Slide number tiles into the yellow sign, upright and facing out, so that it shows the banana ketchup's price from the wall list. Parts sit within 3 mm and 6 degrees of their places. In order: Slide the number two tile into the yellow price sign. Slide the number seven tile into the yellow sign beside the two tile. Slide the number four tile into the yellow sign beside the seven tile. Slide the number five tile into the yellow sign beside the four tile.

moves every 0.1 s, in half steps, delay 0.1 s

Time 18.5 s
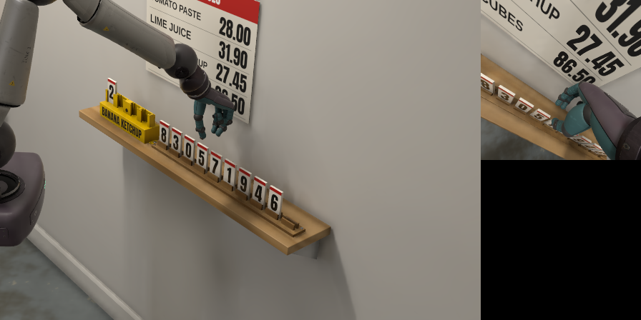C528 R495691643500600501573499568027t515526624i523568626m507568626r490540566l478539559e411591588

R517530477
R508522489
R501514493
hold
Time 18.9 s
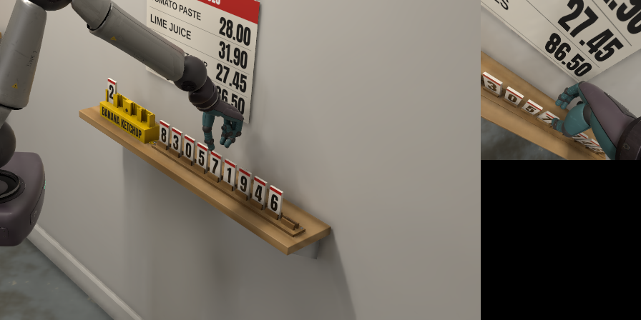C528 R499695638500600501573499568027t515526624i523568626m507568626r490540566l478539559e416592587

hold
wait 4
R496498499
hold
hold
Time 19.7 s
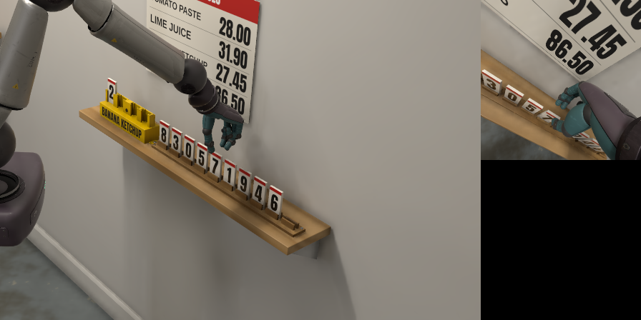C528 R499696638500600501573499568027t515526624i523568626m507568626r490540566l478539559e416593587

hold
R499498499
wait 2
R500512497499502501500t500504500i500493499m499494499
R500526497
R500538497t500504500m500494499
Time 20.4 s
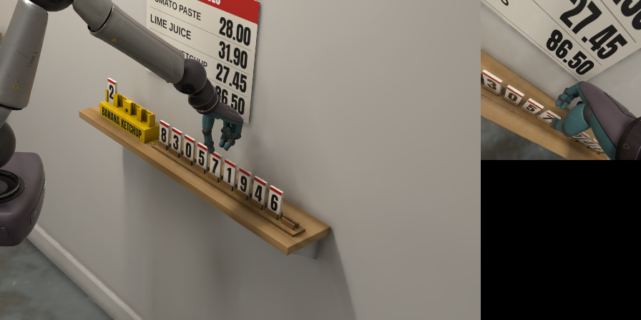C528 R499697638500600500574500568022t515527624i523564625m506565625r490540566l478539559e416593587

R500538497t500504500i500496500m500495500
R499530496i500496500m500496500
R499520496t500503500m500496500
Rt500504500i500496500m500495500
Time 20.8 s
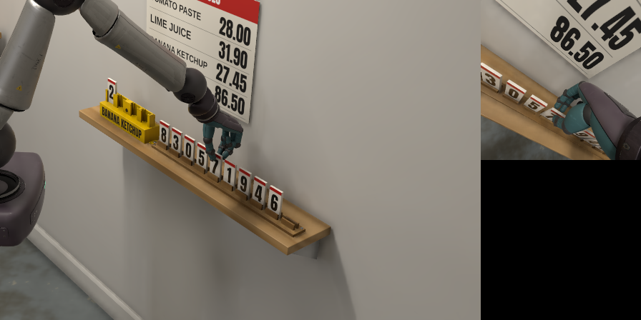C528 R500702638500600500574500567012t515532624i523559625m506559625r490540566l478539559e420594587

Ri500496500
R499500499t499504500i500496500m500495500
Rt499504500i500495500m500495500
Rt499500500m500498500
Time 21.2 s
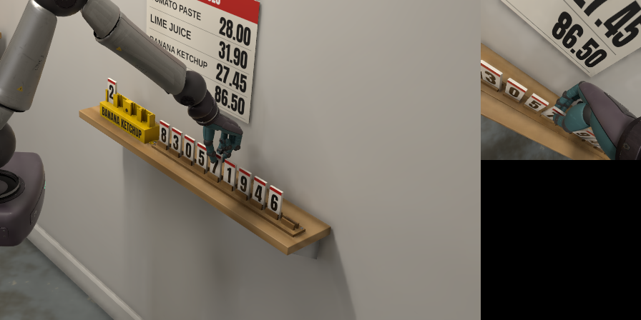C528 R499703638500600500574500567004t515535624i524554625m506554625r490540566l478539559e421595587

Rt500502499i500500499m500500499r500501499l501500499
Ri500501499r500501498
Rt501503499
Rl500500499
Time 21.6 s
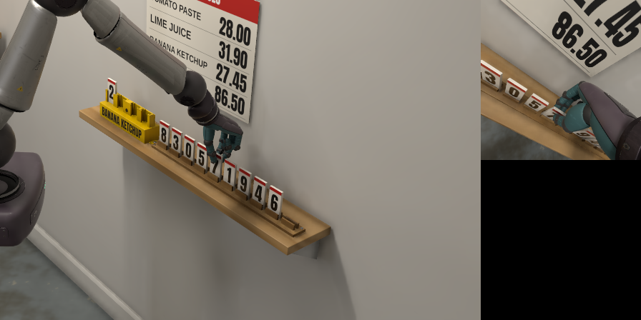C528 R500703638500600500574500567004t515535624i524554625m506554625r490541565l479539559e421595587

hold
R499496499
R499480499
R499460499
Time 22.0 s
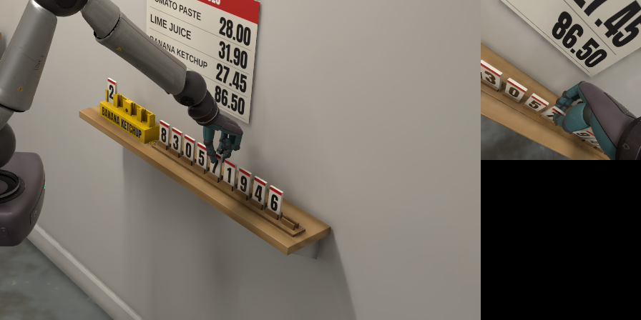C528 R499703638500600500574500567004t516535624i524555625m506554625r490541564l479539558e421595587

R499428499
R496402501
R482384516
R461384537499500499500
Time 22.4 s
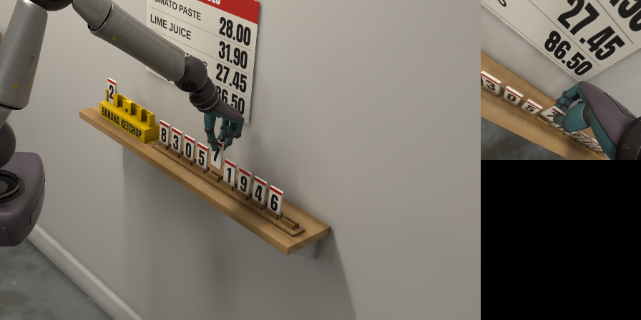C528 R499693638500600500574500567004t516535624i524555625m506554625r490541564l479539558e416592587

R435412565
R414446589
R399476605
R392490612501500499500
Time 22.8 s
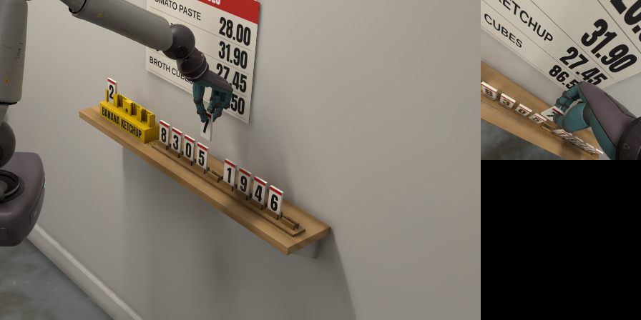C528 R490680648500600499574500567004t516535624i524555625m506554625r490541564l479539558e404589588

R389496615501498499500
R389498615
R389498615501498499500
R390498616
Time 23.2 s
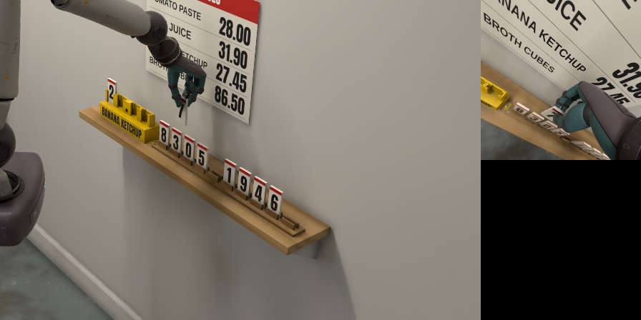C528 R474680665501600499573500568004t516535624i524555625m506554625r490541564l479539558e397588592

R390500616501500499500
R390500616501500499500
R389500615
R389498615501500499500
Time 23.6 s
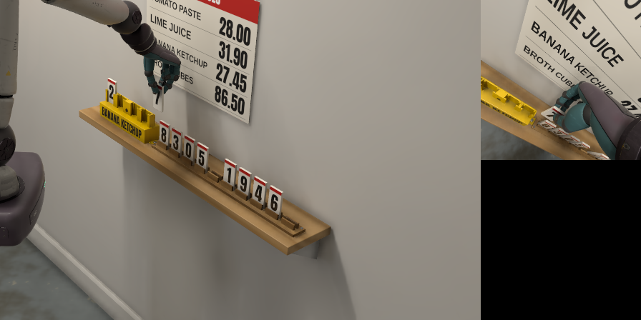C528 R458680683502600500573499568004t516535624i524555625m506554625r490541564l479539558e393588597

R394498609
R401500602501500499500
R414502589
R426506576e471520553
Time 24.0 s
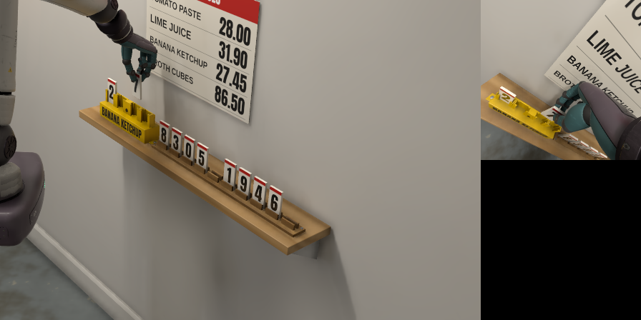C528 R442680700502600500573498568004t516535624i524555625m506554625r490541564l479539558e388590606

R443510559
R458516543
R474516525
R486516512
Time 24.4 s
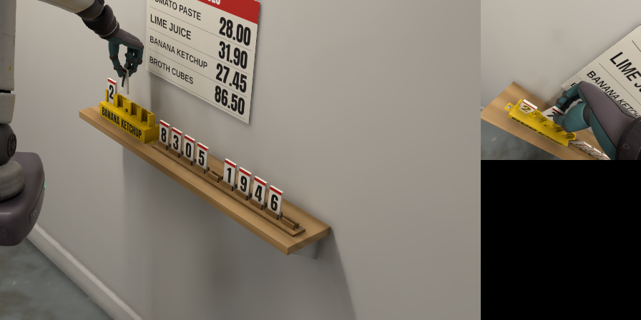C528 R433682710503600500573498568004t516535624i524555625m506554625r490541564l479539558e385593613

R494510503
hold
R499502499
hold
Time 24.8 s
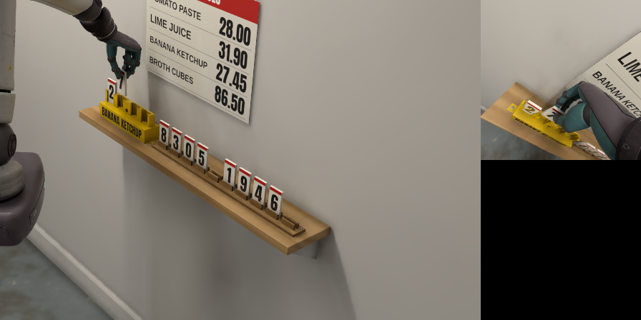C528 R432684711503600500573498568004t516535624i524555625m506554625r490541564l479539558e384594615

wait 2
R501504499499498501500
R504510499499496504500
R504518499
R503522497500496503500
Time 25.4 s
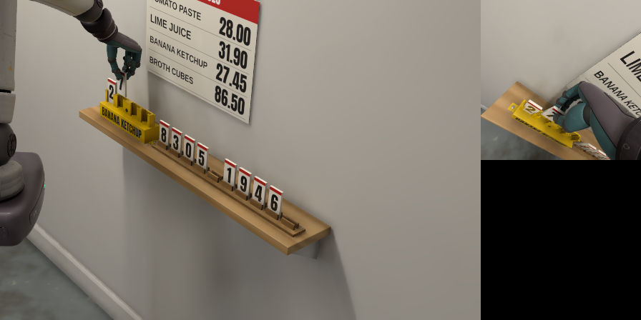C528 R432685711502600500572499569004t516535624i524555625m506554625r490541564l479539558e384594615

R500518497
hold
hold
hold
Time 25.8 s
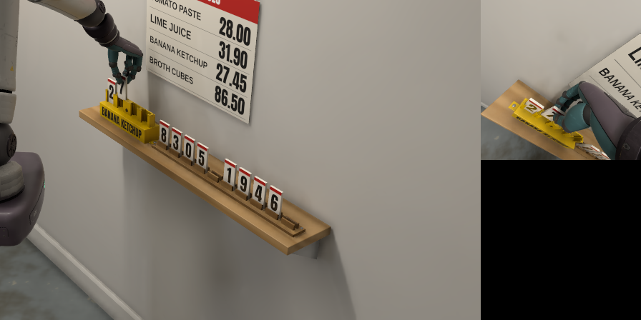C528 R433687711501600500571500570004t516535624i524555625m506554625r490541564l479539558e386595616

hold
R500510497500502500500
R500524497
R500538497
R499542499500502500500
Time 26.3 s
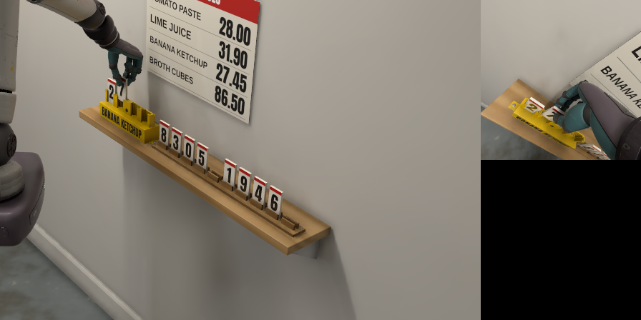C528 R433689711501600500572500569004t516535624i524555625m506554625r490541564l479539558e385595617

R499536499
R499526499
R500514497
Rr500500499
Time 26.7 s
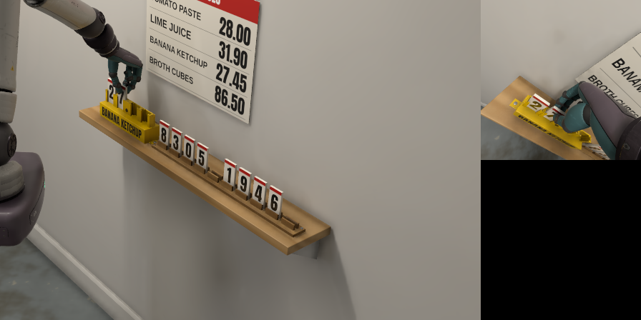C528 R433695711501600500572500569004t516535624i524555625m506554625r490541564l479539558e385597620

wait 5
R500500497
hold
hold
Rt500501500
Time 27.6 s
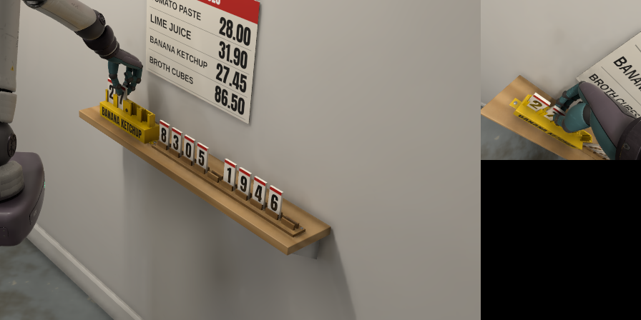C528 R433696711501600500572500569004t516535624i524555625m506554625r490541563l479539558e385597620

R500498497t500501500
R500496497t500498500i500502500m500502500
R500492497t500496500i500505500m500505500
R500478497t500489500i500512500m500513500r500500501
R501462496t500493500r500500502l500500501
R517448480
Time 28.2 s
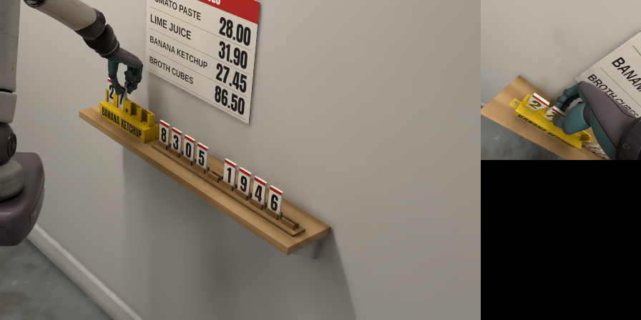C528 R433694710501600499572500569019t516529624i524562625m506562625r490541564l479539558e385597620

R536444460l500500501
R561456431r500500501
R579474410
R592490397l501500501
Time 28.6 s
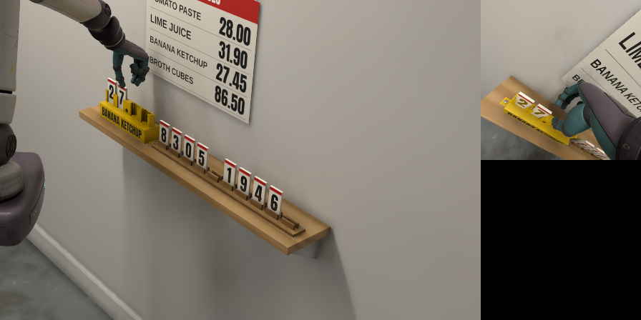C528 R438687704501600500572500569026t516527624i524567625m506567625r490540566l478539559e387594614

R597498391
R597502388
R598502387
R598502387500502500500
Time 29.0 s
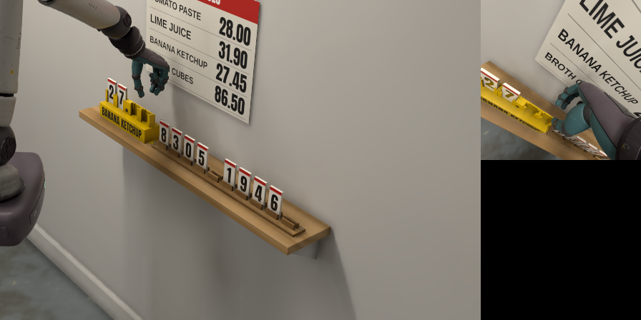C528 R453687689500600500572500569026t516526624i524567625m506567625r490540566l479539560e392590605

R600502388
R598502387
R598504387
R598504387
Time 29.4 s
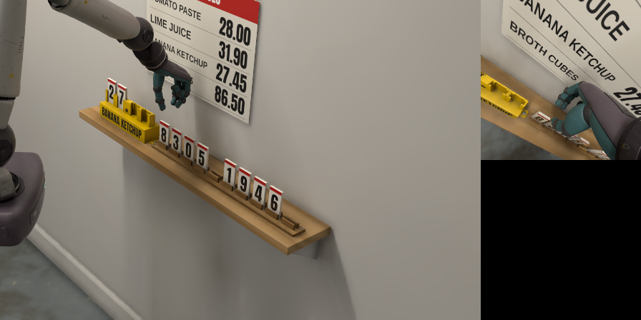C528 R469687672500600500573500568026t516526624i524567625m506567625r490540566l479539560e398589597

R598504387
R600502385
R600502385
R600502385
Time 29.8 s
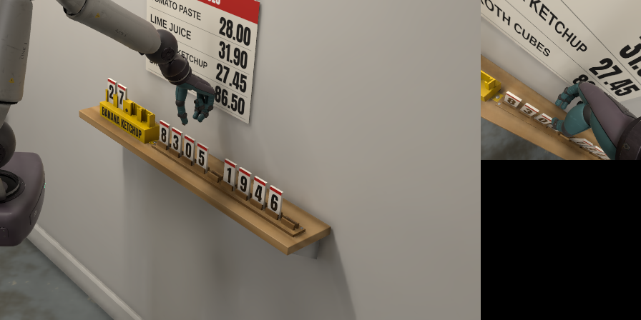C528 R484688655500600500573500568026t516526624i524567625m506567625r490541566l479539560e405589590

R598504387500502500500
R598502387
R598504387
R600502385
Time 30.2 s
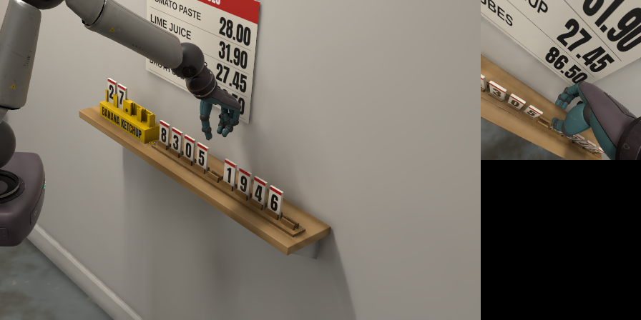C528 R499689638500600499573500568026t516526624i524567625m506567625r490541566l479539560e413591584

R598502387
R593504392
R586506399
R573512412
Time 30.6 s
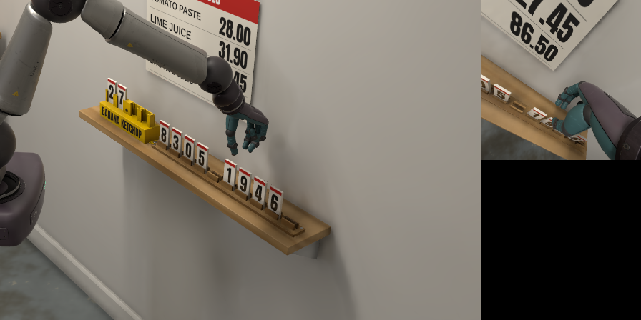C528 R514689622500600499574500568026t516526624i524567625m506567625r490541566l479539560e422595577

R564516425
R544524445
R529528464
R514528480
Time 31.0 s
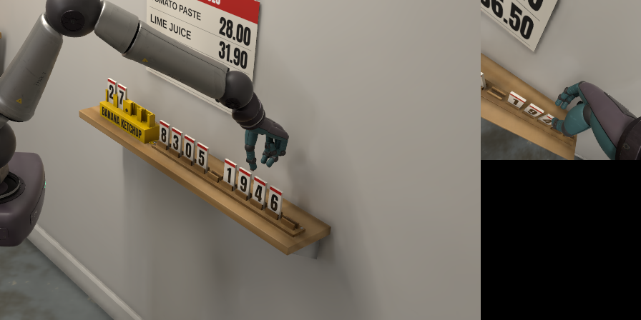C528 R524692611500600500574500568026t516526624i524567625m506567625r490540566l479539560e429599572

R506522491
hold
R500506497
hold
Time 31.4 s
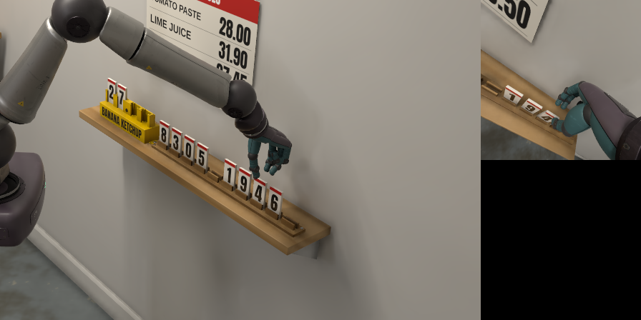C528 R526696609500600500574500568026t516526624i524567625m506567625r490540566l479539560e432601571

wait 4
R497498500
hold
hold
R496512499t499505500i500496500m500496500
R494526500503502500500
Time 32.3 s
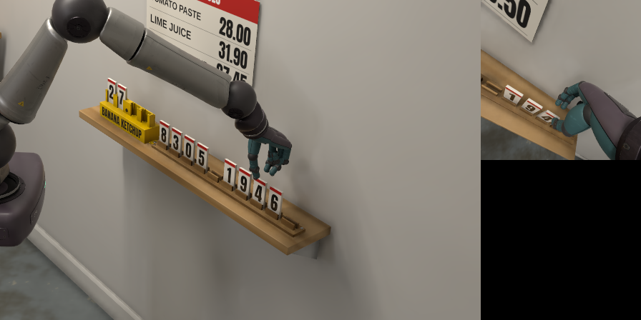C528 R526696610500600499574500568025t516527624i524567625m506567625r490540566l479539560e432601571

R493538499m500496500e516512498
R496540499t500504500i500496500m500496500
R496532499t500504500i500496500m500496500
R499520499t500504500m500496500
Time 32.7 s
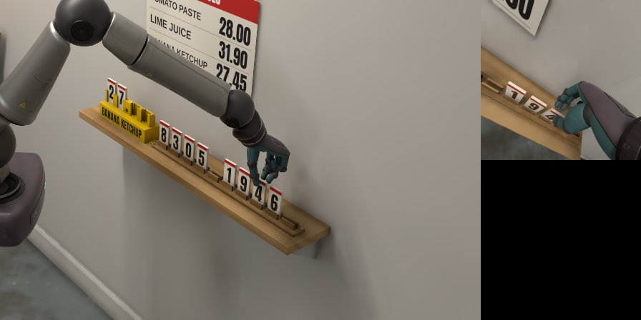C528 R525701610500600501574500567015t515532624i524562625m506562625r490541566l479539560e434602570

R499510499t500504500i500496500m500495500
Rt500504500i500496500m500495500
Rt500504500i500496500m500495500
Rt500504500i500496500m500495500
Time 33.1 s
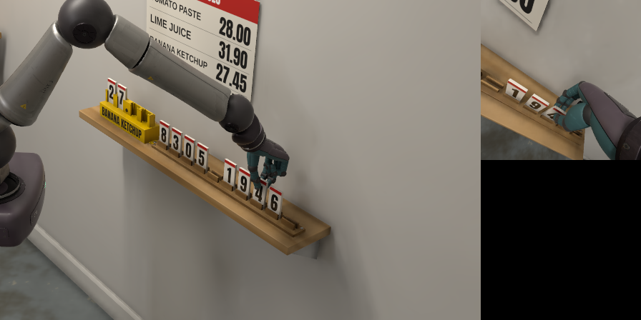C528 R525703610500600501574500567005t515537624i524557625m506556625r490541566l479539560e435603570

Rt500499500i500495500m500501500
Rt500503499i499500500m500499499
Rr500500499l500500499
Rr500500498l500500498
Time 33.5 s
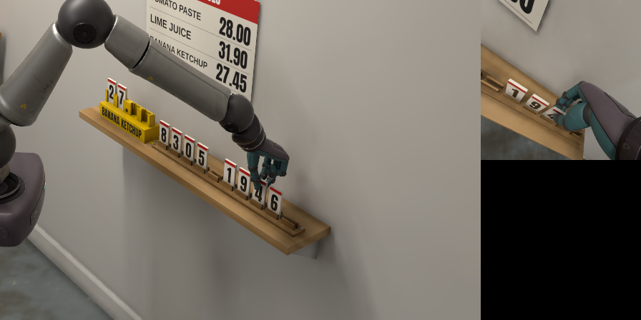C528 R525703610500600501574500567004t515536625i524555626m507556625r490540566l479539560e435603570

hold
hold
R499482499
R499462499
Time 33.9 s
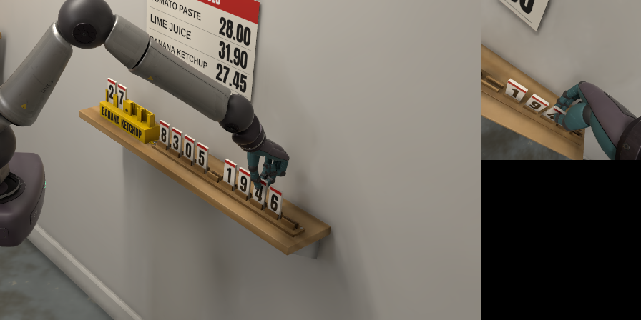C528 R525703610500600501574500567004t515537625i523556626m507556625r490540564l479539558e435603570

R499428499
R494402503
R482384516500498500500
R462384536
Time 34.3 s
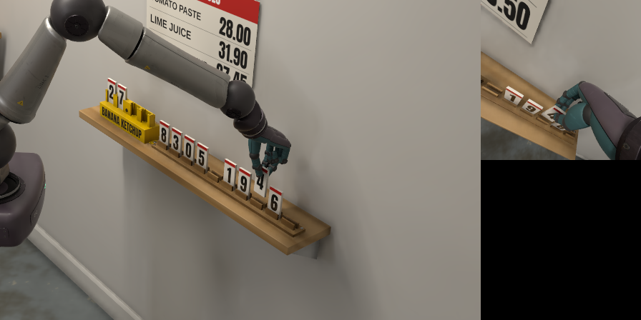C528 R525693610500600501574499567004t515537625i523557626m507556625r490540564l479539558e431601571

R437412565
R417444589
R401474605499498499500
R396490611
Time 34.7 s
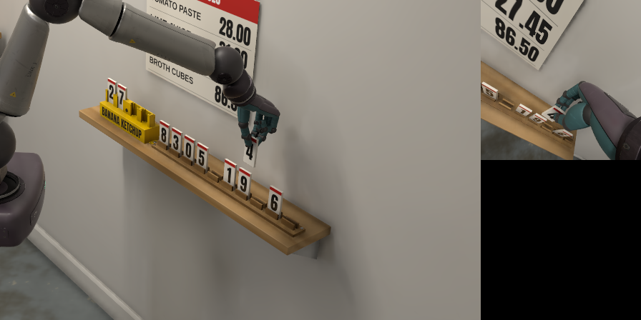C528 R516680619500600501574500568004t515537625i523557626m507556625r490540564l479539558e421594575

R393496614
R390500614500498500500
R392500615
R390500614
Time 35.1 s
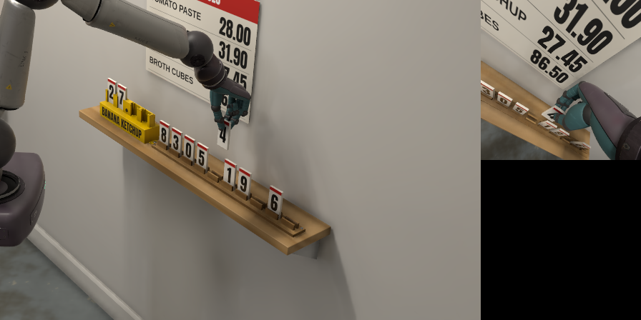C528 R500680637501600500573499568004t515537625i523557626m507556625r490540564l479539558e411590581

R393498614501498499500
R390498614
R393498614
R392498615500498500500
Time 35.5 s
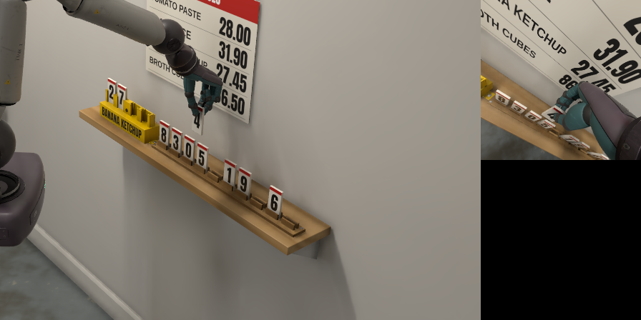C528 R484680654501600500572499569004t515537625i523557626m507556625r490540564l479539558e403588585

R392498615500498500500
R390498614
R390498614501498499500
R392500612
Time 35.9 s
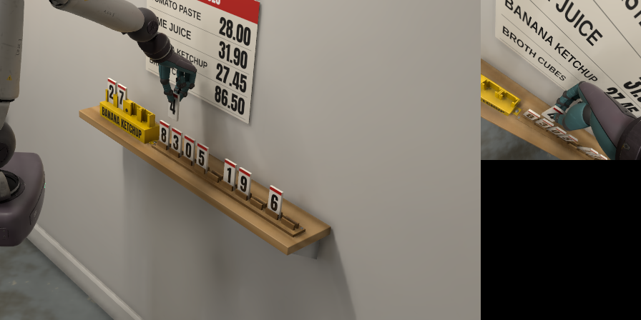C528 R468680672501600500572499570004t515537625i523557626m507556625r490540564l479539558e398588590

R399500608
R406500601
R415502588
R428504575
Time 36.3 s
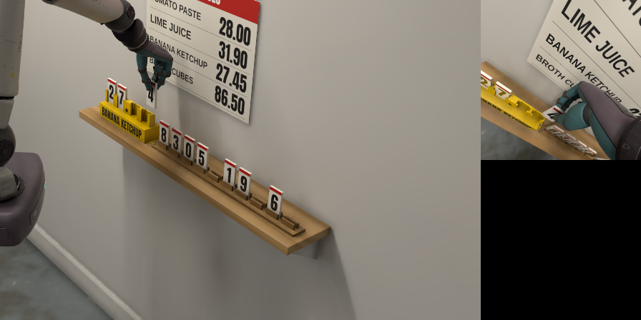C528 R453680689502600500571499570004t515537625i523557626m507556625r490540564l479539558e395589597

R442510558500498500500
R458516543
R475516526
R486516512
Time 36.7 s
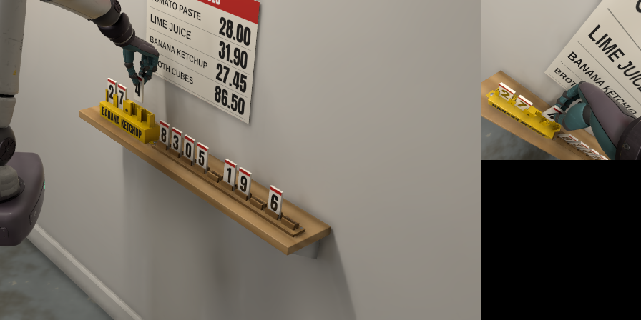C528 R444682698502600500571499571004t515537625i523557626m507556625r490540564l479539558e394590603

R494510503
hold
hold
hold
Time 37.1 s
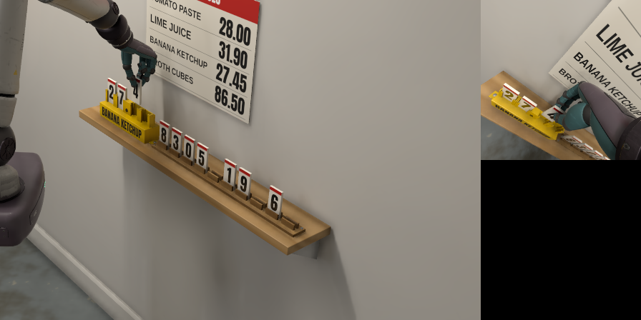C528 R443684699502600500571499571004t515537625i523557626m507556625r490540564l479539558e394591605

hold
R497504497504500499500
R496510496507500498500
R496518496
R497520494504500499500
